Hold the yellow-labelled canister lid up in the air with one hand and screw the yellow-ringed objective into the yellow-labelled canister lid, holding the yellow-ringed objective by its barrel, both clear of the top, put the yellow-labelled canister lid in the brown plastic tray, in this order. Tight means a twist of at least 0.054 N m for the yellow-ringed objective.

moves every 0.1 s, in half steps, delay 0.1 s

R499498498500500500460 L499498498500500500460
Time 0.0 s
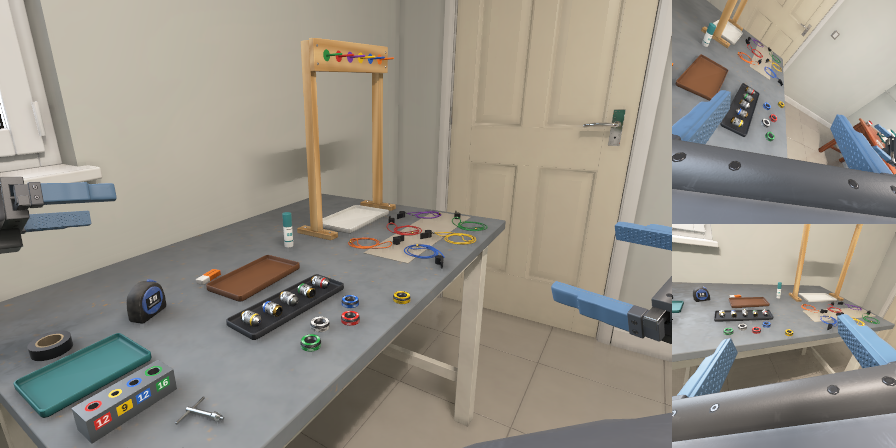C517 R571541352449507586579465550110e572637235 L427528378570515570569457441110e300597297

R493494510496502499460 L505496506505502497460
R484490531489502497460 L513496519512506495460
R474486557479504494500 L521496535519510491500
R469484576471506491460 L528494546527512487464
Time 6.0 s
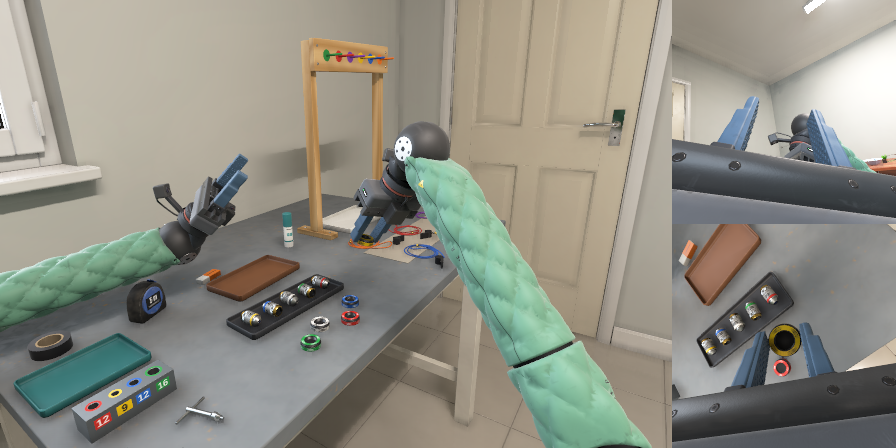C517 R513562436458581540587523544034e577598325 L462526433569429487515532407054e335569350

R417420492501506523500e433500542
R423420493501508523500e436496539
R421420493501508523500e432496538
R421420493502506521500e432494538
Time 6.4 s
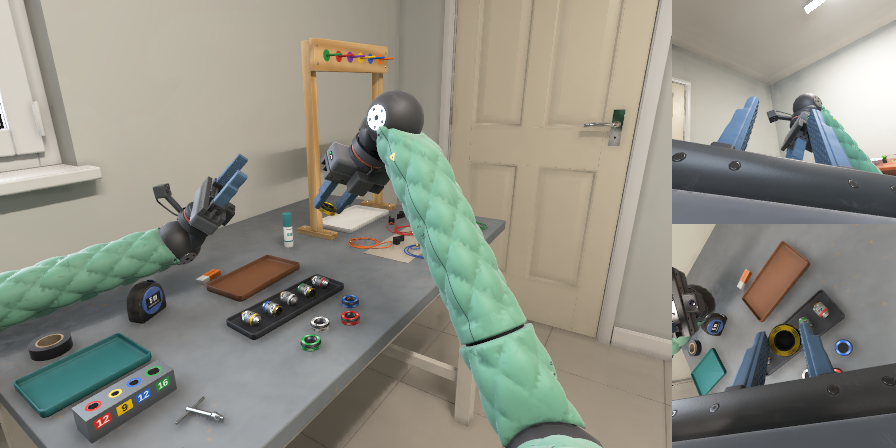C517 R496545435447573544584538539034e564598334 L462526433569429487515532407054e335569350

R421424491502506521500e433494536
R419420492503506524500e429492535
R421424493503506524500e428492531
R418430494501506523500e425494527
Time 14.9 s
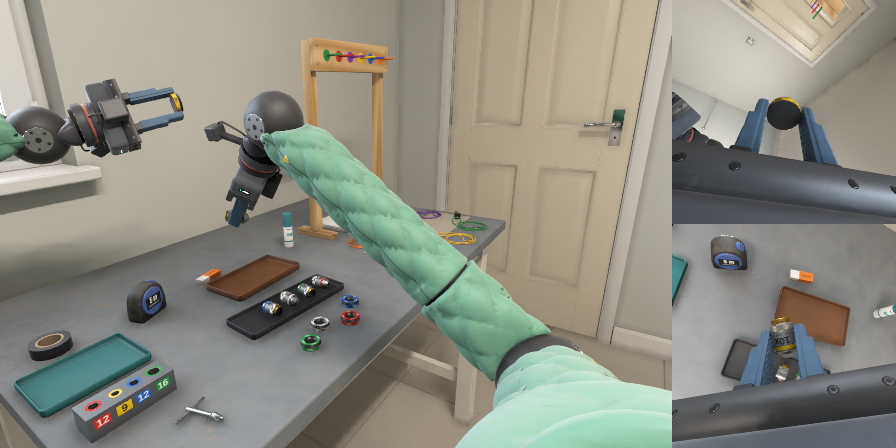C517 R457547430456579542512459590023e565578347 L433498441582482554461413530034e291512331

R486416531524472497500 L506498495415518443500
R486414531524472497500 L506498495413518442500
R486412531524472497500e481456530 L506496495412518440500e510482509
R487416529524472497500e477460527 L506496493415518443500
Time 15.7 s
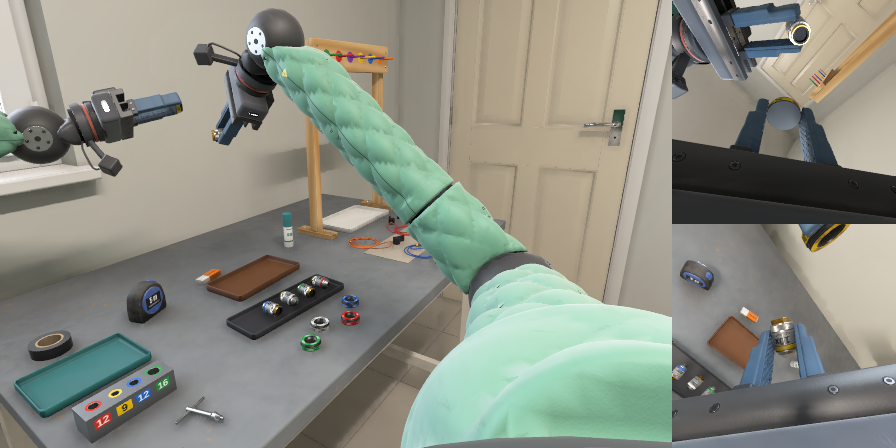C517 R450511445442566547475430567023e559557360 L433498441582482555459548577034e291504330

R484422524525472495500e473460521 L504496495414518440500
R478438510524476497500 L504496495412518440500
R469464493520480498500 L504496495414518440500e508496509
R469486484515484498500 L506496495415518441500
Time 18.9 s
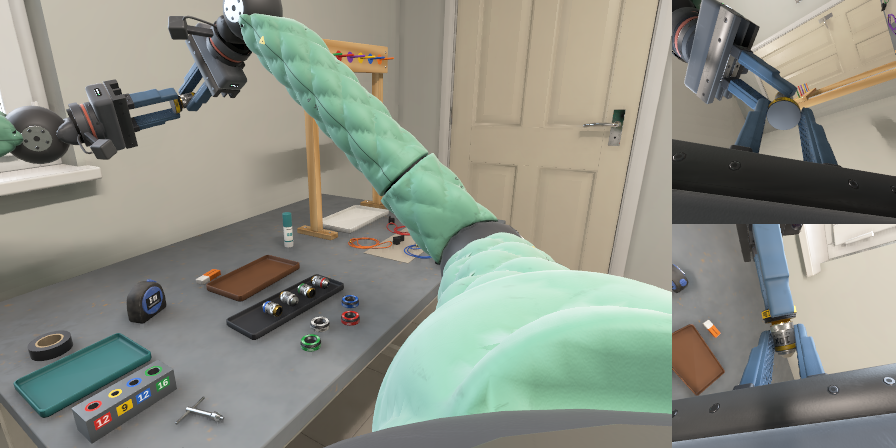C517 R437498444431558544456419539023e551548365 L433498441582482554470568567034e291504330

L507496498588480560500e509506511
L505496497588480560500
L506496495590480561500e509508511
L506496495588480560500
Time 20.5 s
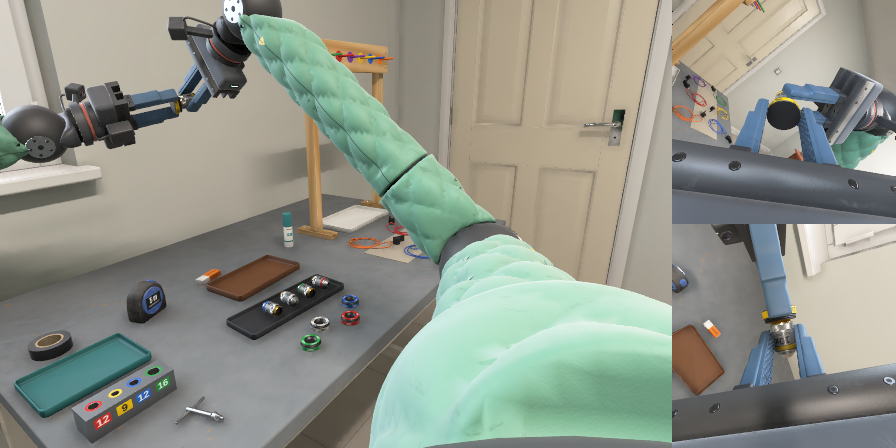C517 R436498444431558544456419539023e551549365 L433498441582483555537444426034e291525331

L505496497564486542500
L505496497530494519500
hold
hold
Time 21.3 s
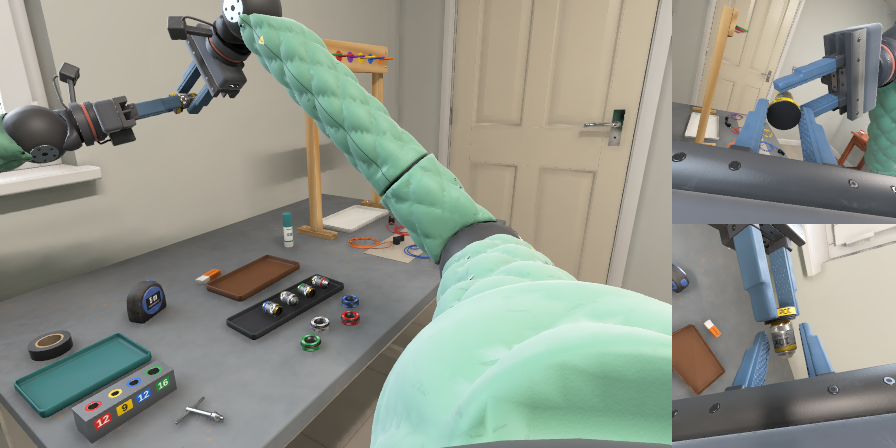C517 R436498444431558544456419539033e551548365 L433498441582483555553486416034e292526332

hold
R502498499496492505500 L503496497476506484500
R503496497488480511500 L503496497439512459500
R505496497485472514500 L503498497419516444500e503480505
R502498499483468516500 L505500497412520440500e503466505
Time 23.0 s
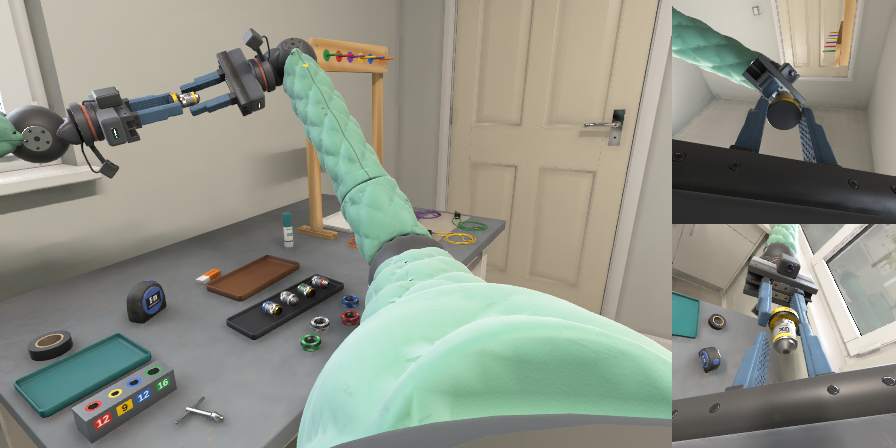C517 R436498443412528461457419539033e527553369 L433498441582482554443473578034e291505330

R501496496508472523500 L506494495410520439500e510488509
R501496496543480536500e474488505 L506496493410520437500
R503496497564484544500e491488502 L508496494412518440500
R504494495569484548500 L508496494412518440500
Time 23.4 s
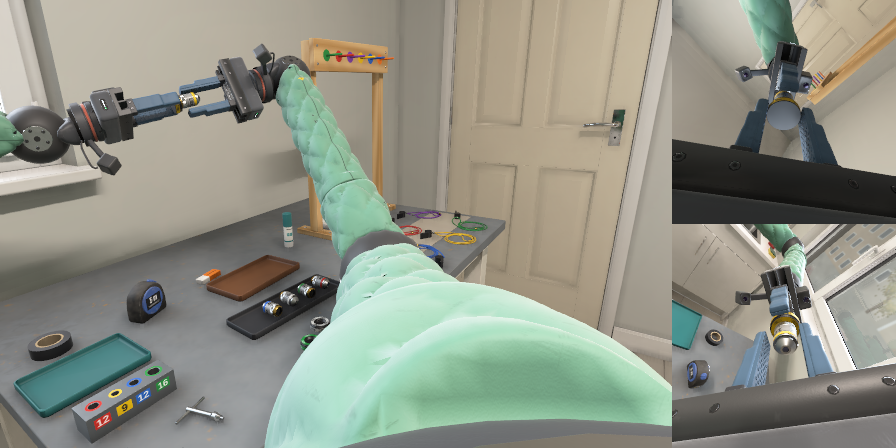C517 R435498443418517445465409524033e520551370 L433498441582483554461552576034e291503330

R501498496569486548500 L506496495414518440500e508496509
R501498498570486546500 L501496496412520440500
R502498499552490535500 L504494495412520440500e510492509
R503496497524496516500 L506498495410518437500
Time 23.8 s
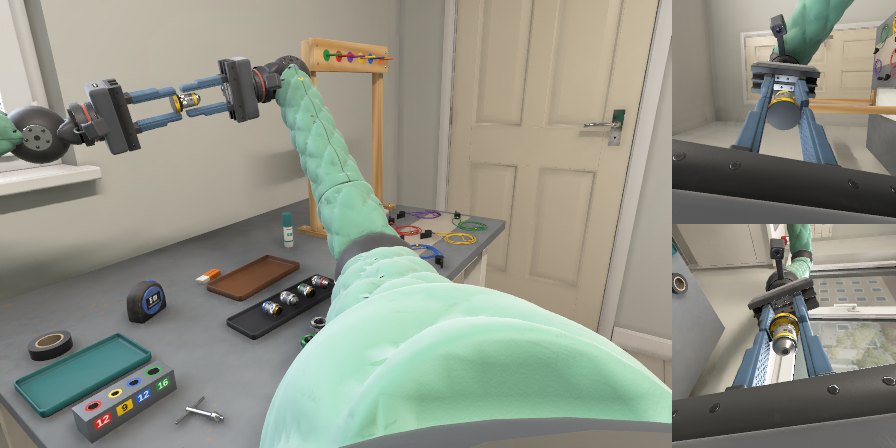C517 R436498443418517445500404471033e517552370 L433498441582483554503596526034e291502330

L506496495410518437500e508496509
L506496495410520439500
L506494495410520439500
L503498497412518440500e511500512
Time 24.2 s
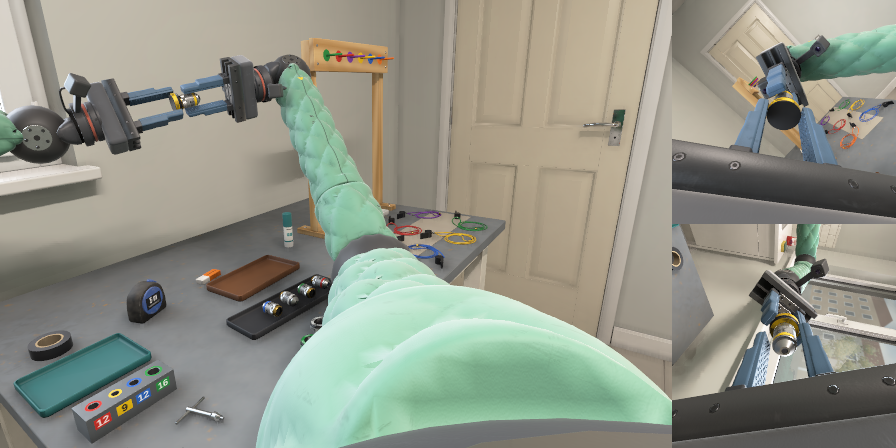C517 R436498443418517446507408461033e517553370 L433498441582483554544579458034e291501330

L503498497432514454500
L506496495469506478500
hold
hold
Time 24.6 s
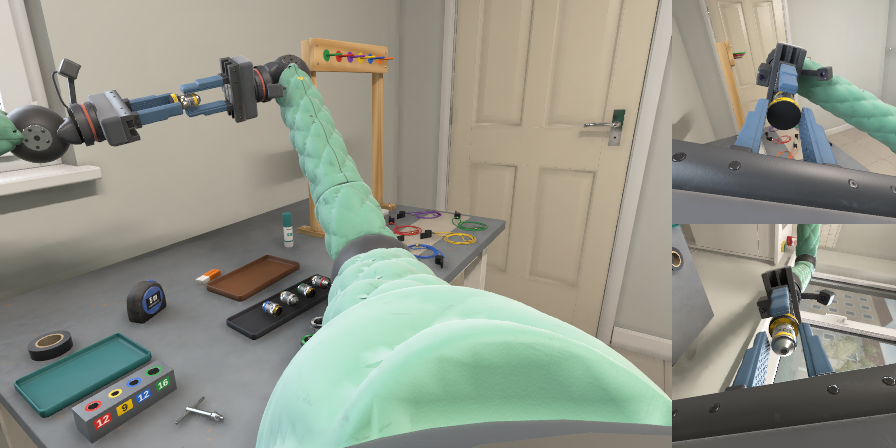C517 R436498443418517446507408461033e517553370 L433498441582483554557535426034e291501330

R501496496499500502493 L504496495500500500500
hold
hold
R502496499
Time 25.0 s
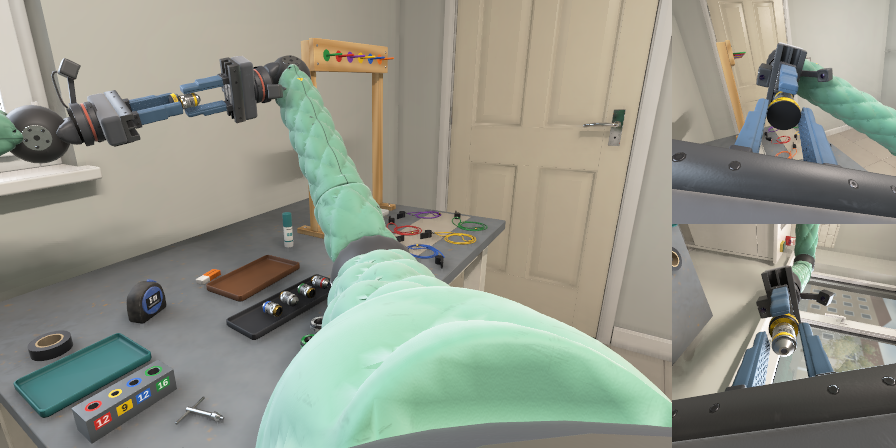C517 R435498443418517445507408461032e516553370 L433498441582483554557535425034e291501330

R502496499502500501493
hold
R503498497500500500500
R503498497479504485493 L506496495523494515500
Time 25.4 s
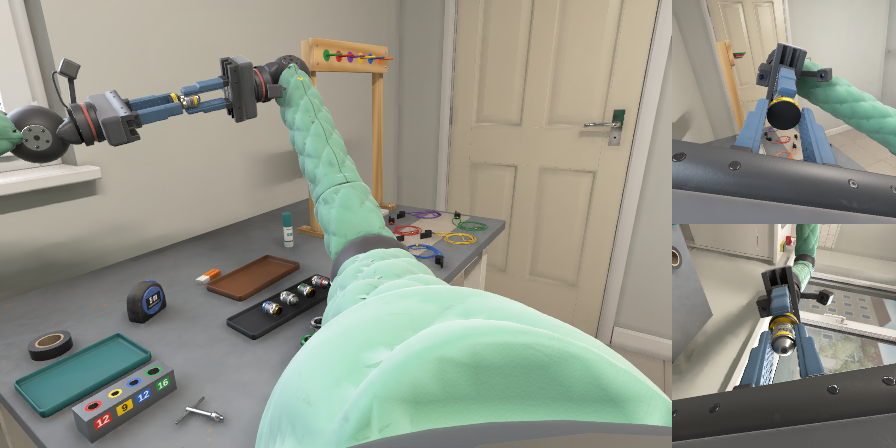C517 R436498443418517445508409460023e516553370 L433498441582483554557535425034e291501330

R503498497446510463500 L506496495557488538500e511498512
R503496497426516448504 L506496495580482553500
R503496497421516445500 L506496495585482557500e511500512
R503498497421516445500 L506496495586482560500
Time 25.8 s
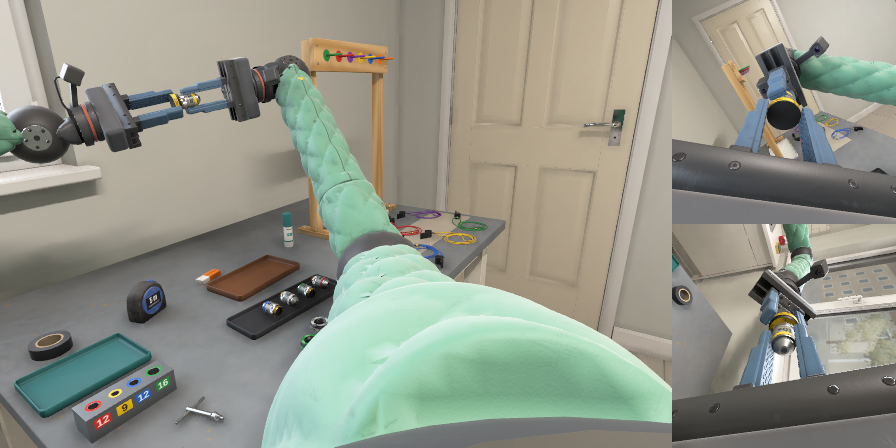C517 R436498443418517445484402494023e519551370 L433498441582483555549571449034e291502330

R501496496421518445500 L504496495586480560500e511502512
R501496496419518444500 L506498495589480558500
R503496497419518444500 L506496495586482560500
R503498497419518444500 L506498495586480560500e509504511
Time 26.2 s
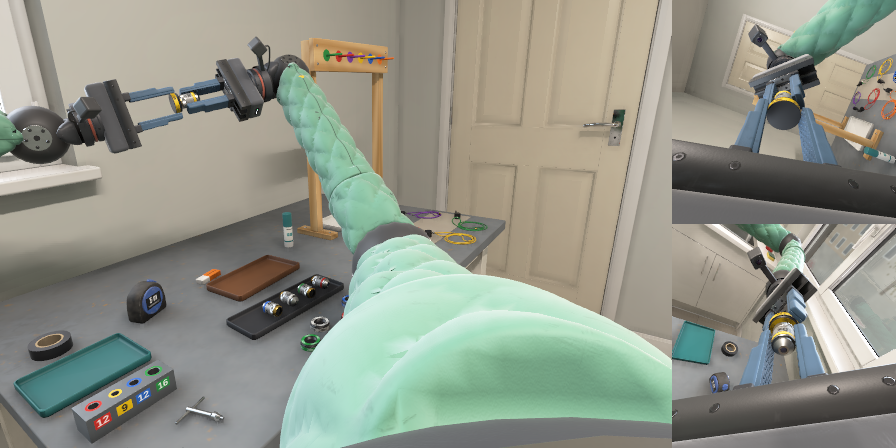C517 R435498443418517445451430551023e524549371 L433498441582482554514598512034e291502330

R501498496421516445500 L506498495586480560500
R501496496419518444500 L506496495586482560500
R501496496421518445500 L506496495585482559500e511502512
R503496497419518444500 L506496495586480560500
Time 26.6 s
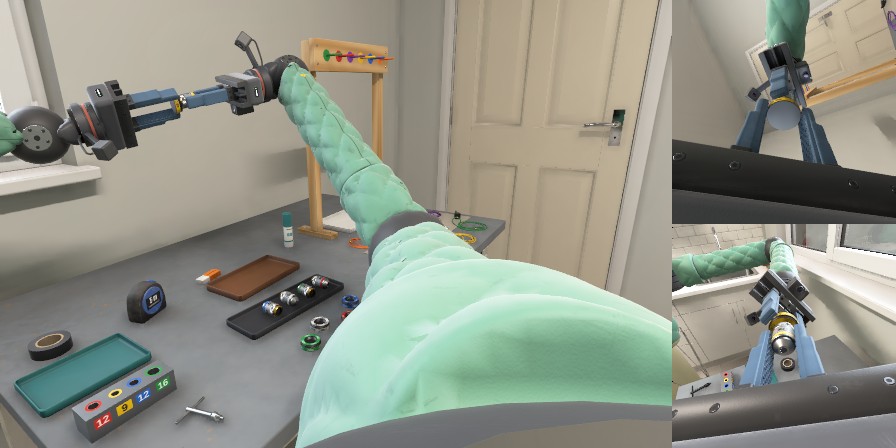C517 R435498443418517445444496583023e530545371 L433498441582482554470567567034e291503330

R503496497419518444500 L506496495588480560500e509506511
R501496498421518445500 L506496495587482558500
R501498496419518444500 L506498493588482560500e509506511
R501500496419518444500 L506498493586482560500e509510511
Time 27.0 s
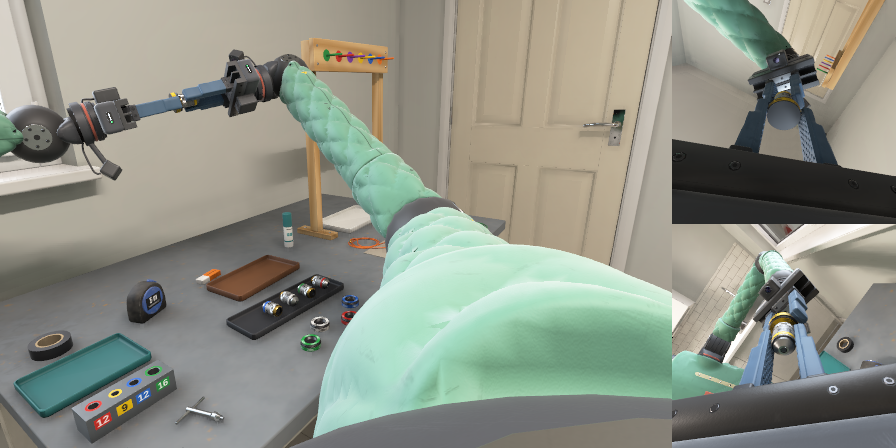C517 R436497443418517445467564570023e535540371 L433498441582483554444496583034e291504330

R502496499419518444500 L508496494588482560500e509508511
R502496499419516444500 L508496494589482558500e509508511
R501498498421516445500 L507496492587482558500e509510511
R501496498419518444500 L507496492589482558500e509512511
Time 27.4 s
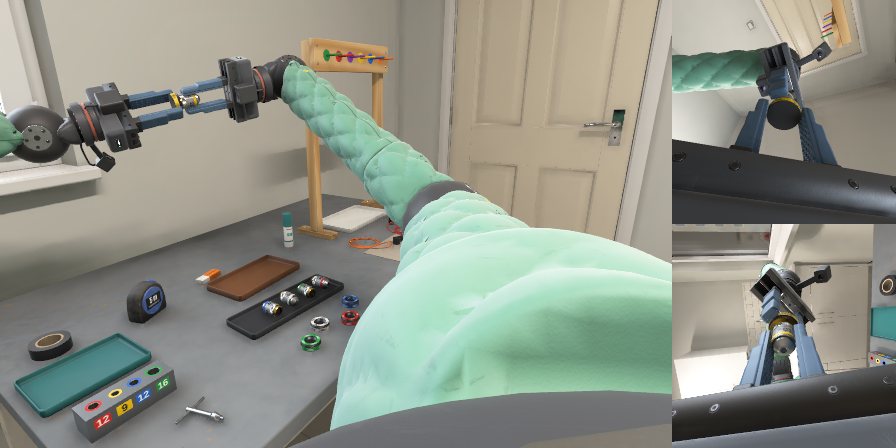C517 R435498443418517445513599511023e541533371 L433498442582483555456420541034e290508330

R503498497421518445500 L509496492585482557500e509512511
R502498499421518445500 L511496493585482557500e512522514
R501496498419518444500e491482503 L509494492589482558500e511530512
R501498498419518444500e499464504 L509494492589482558500e512538510
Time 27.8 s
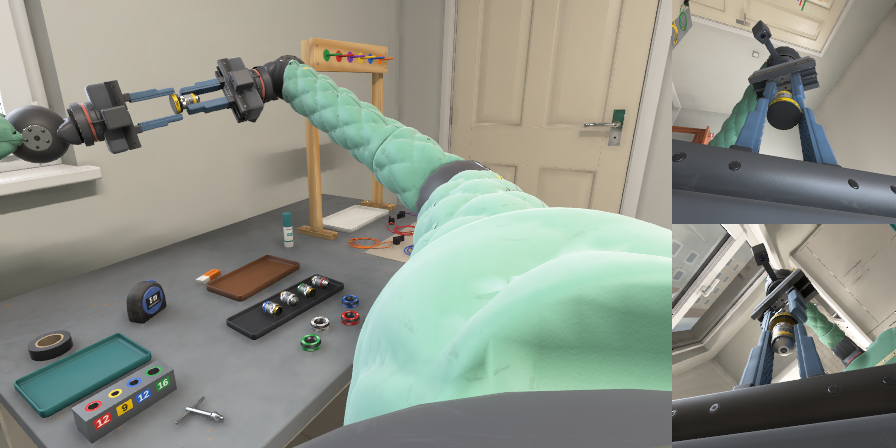C517 R436498442418517445544580459023e545529371 L433498441582483555490402485034e291511331

R501498498419518444500 L507496492587482558500e511536512
R503498497421518445500 L509494492588482556500e511532512
R503498497419518444500 L506494493589482558500e510526509
R502498499419516444500 L506494495589482558500e510518509
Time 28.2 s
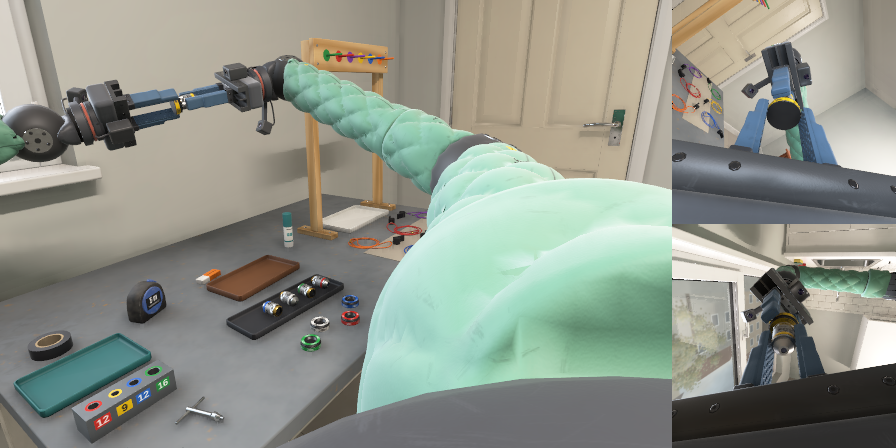C517 R435498442418517445556510418023e550519370 L433498441582484555538444426034e291524331

R501496498421516445500 L506494495588482556500
R501498496419518444500 L504496495589482558500
R501498496419518444500 L506496495587484558500
R503496497419518444500 L506496495587482558500
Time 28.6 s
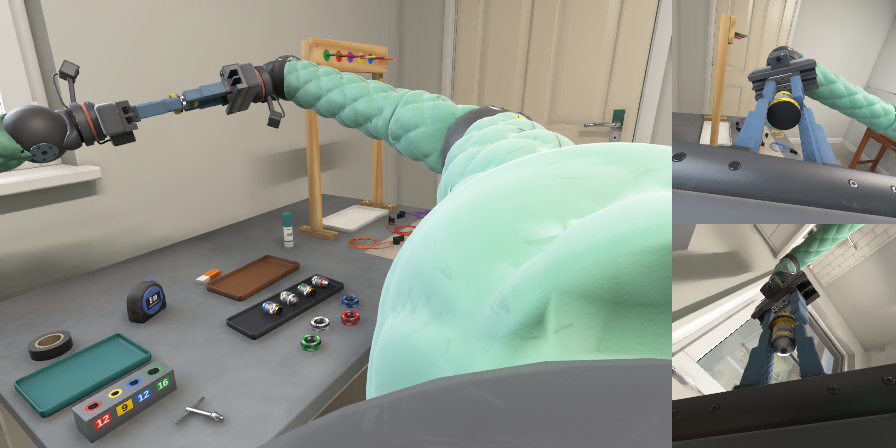C517 R435498443418517445540448424023e551513369 L433498441582483555557509418034e292527331

R501498496421516445500 L505496497585482557500
R501498498441512459500 L503496497564488544500
R501496498474506482500 L503496497530494519500
hold
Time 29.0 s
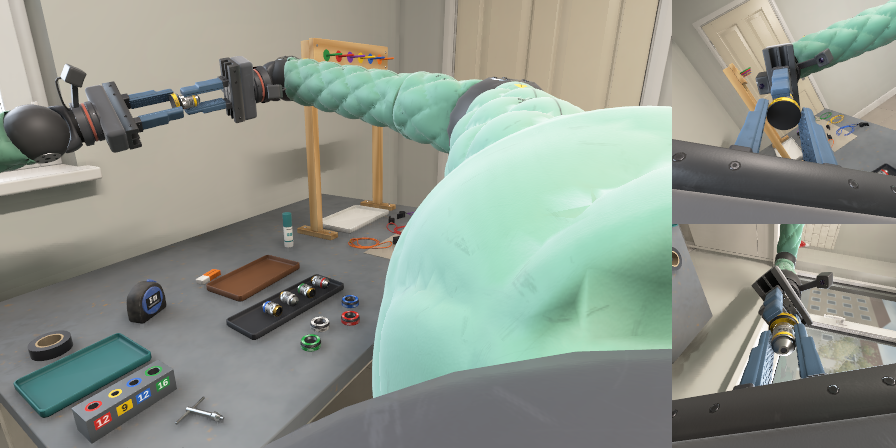C517 R435498443418517445506407464023e553505369 L433498441582483555548572450034e292526331

hold
R501498498502500501510
hold
R501496496
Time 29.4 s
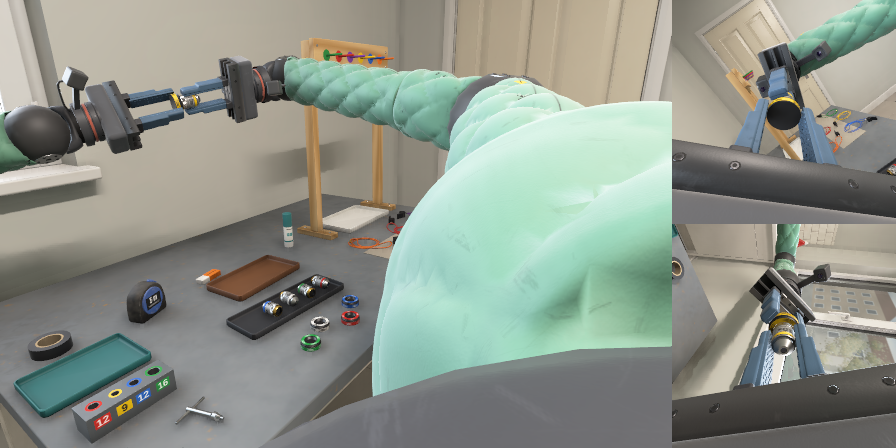C517 R435498443418517445503406466028e552504369 L434498441582483555548574453034e292527332

hold
R503496497
R503498497521496515500 L501496498477506485500
R501496496554490537500 L501496498443512462500
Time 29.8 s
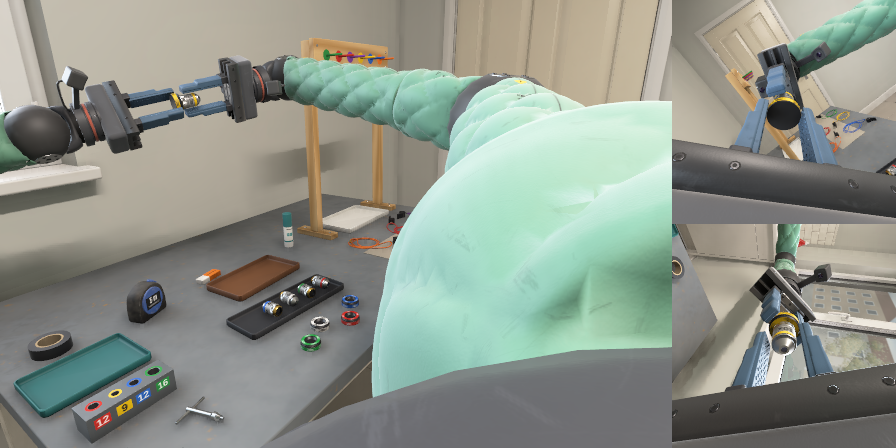C517 R435498443418517445503406466033e553504368 L434498441582482555548574452034e292527332

R501498496572484551500 L502496499420516447500
R503498497579482555500 L502496499415518441500
R502498499581484556500 L502496499415518441500
R502496499581484556500 L502498499414518440500
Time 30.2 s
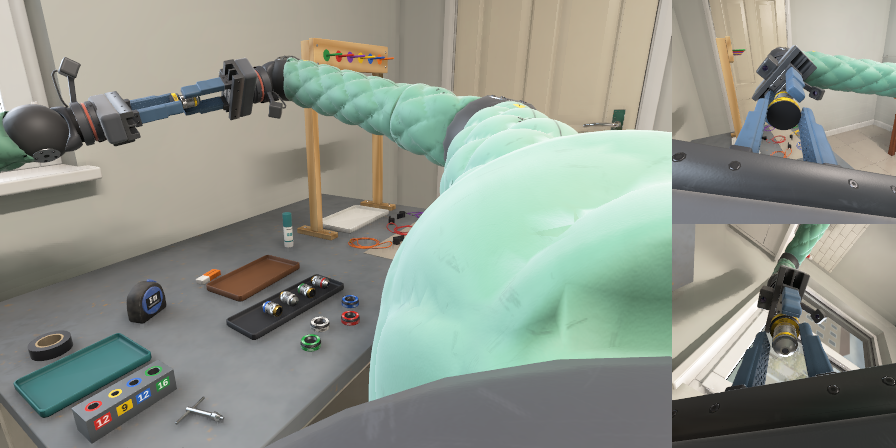C517 R435498442418517445535439429033e551512369 L434498441582483555557520421034e292526332

R503496497582484554500 L503496497414518440500
R501496496581482556500 L503496497414518440500
R501496496581482556500 L503498497414520440500
R501498496581482556500 L503498497414520440500
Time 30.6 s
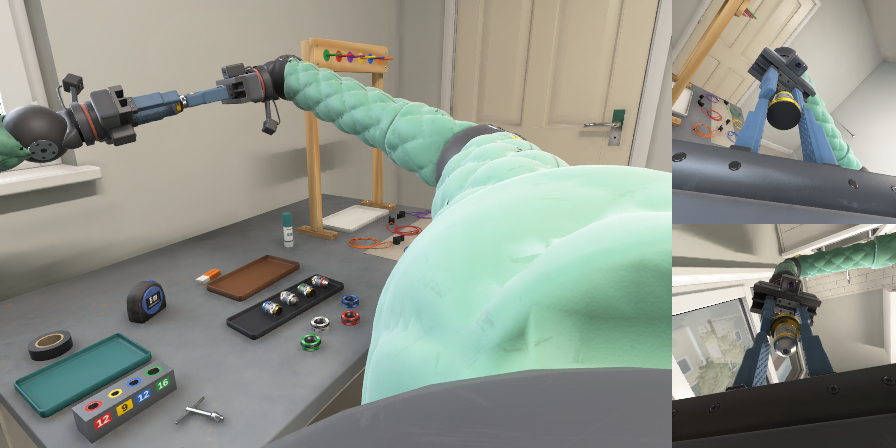C517 R435498443418517445556508418033e549520370 L433498441582483555538445426034e292527332

R503496497579484555500 L506498495415518443500e502444507
R503498497577484555500 L509496492417518444500
R503496497579482555500 L506496493415518443500
R501496496580484553500 L506496493415518443500e507428506
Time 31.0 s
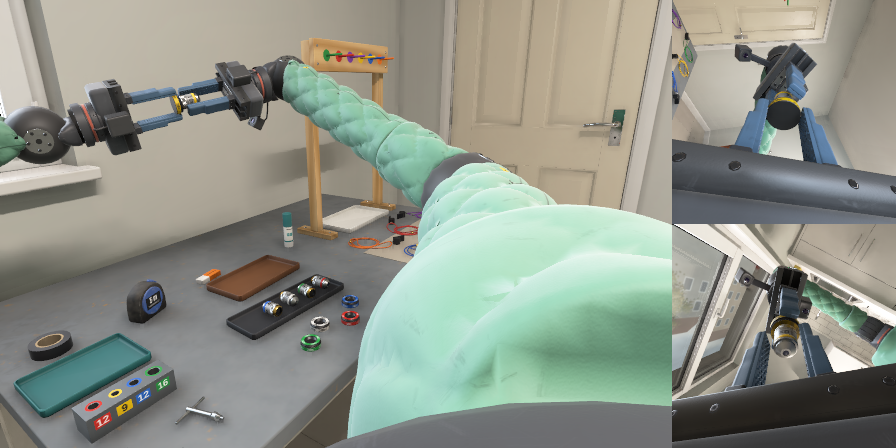C517 R435498443418517445548572450033e545528370 L433498441582482554495403476034e291520331

R501496496581484556500 L506496495413518442500e507442506
R503496497579482555500 L506496495415518443500
R501498496581482556500 L506498495411518442500e510474509
R501500498581484556500 L504498495412518440500
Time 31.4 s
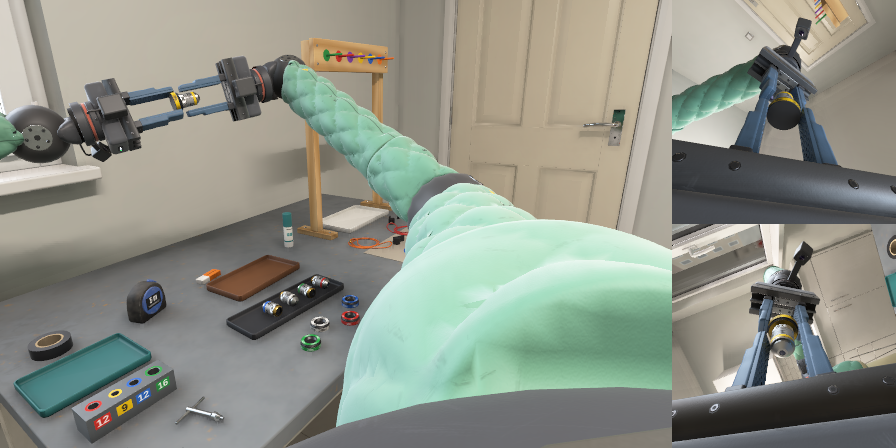C517 R435497442418517445515599509033e541534371 L433498441582482554456420540034e291510331

R503496497579484555500 L506496493415518441500e512474510
R501496496581482556500 L508498494414520440500e510480509
R503496497582482554500 L506494493413520442500e510486509
R503494497581484556500 L506496495412520440500e508492509
